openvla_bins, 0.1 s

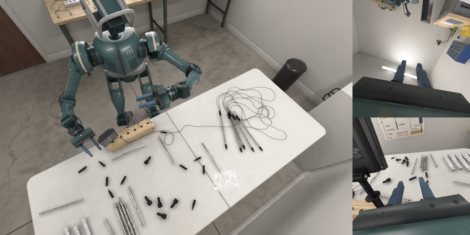R -427 179 877, 66 75 -1, -69 59 -42, 40. L -155 -65 717, -91 29 -30, 40 82 -40, 27. Base. Camera 1770, 4 -49 -87

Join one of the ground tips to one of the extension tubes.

127 139 136 146 109 133 93 140 134 138 117 144 111 69 128 128 128
